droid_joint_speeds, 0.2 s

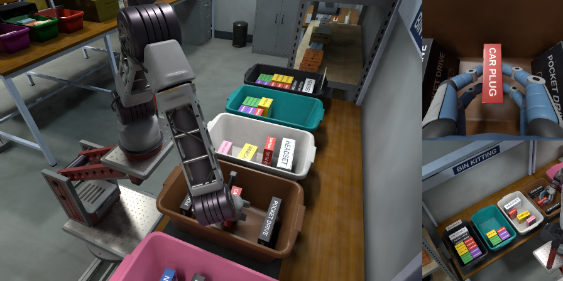R joints 34 37 108 32 64 -59, 695 -151 77, -4 61 -79, 100 5 -1, 28, tips 18 -22 146, 18 22 146, -18 21 146, -18 -23 146. Torso joints 448. Base. Camera 836 -613 731, -31 70 -64, 92 40 0

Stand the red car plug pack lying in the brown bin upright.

[-0.21, -0.30, -0.05, -0.48, 0.06, 1.64, 0.90, 0.000, 0.000, 0.000, 0.000, 0.000, 0.000, 0.000, 0.000, 0.000, 0.000, 0.000, 0.000, 0.000, 0.000, 0.000, 0.00]
